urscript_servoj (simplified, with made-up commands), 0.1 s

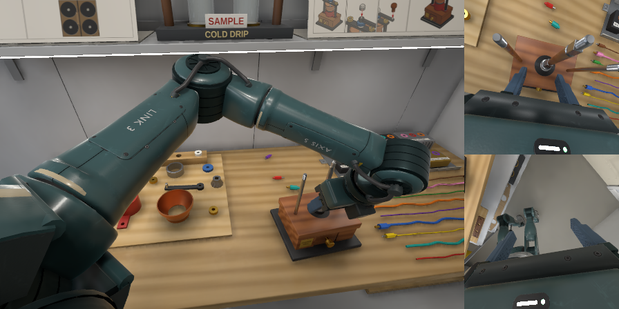R joints -3 117 35 124 -51 98 -134, 291 -299 1080, 0 0 -100, 0 -100 0, 110. L joints 101 13 -106 95 -103 92 128, 493 67 887, 33 34 -88, 72 -69 0, 58. Torso joints 314. Base. Head 35 35. Camera 102 50 1258, 67 46 -58, 57 -82 0
right: servoj([-0.0545, 2.0337, 0.6067, 2.1708, -0.8818, 1.7025, -2.3338])
right: rq_move(0)
left: servoj([1.7666, 0.2244, -1.8581, 1.6609, -1.7908, 1.6121, 2.2372])
left: rq_move(121)
set_torso([0.314])
set_base([0.000, 0.000, 0.0000])
set_head([0.6042, 0.6179])

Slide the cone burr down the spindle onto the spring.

right: servoj([-0.0550, 2.0350, 0.6073, 2.1707, -0.8811, 1.7019, -2.3335])
left: servoj([1.7772, 0.3189, -1.8710, 1.8609, -1.8136, 1.6201, 2.3150])
set_base([0.000, 0.000, 0.0004])
set_head([0.6031, 0.6175])
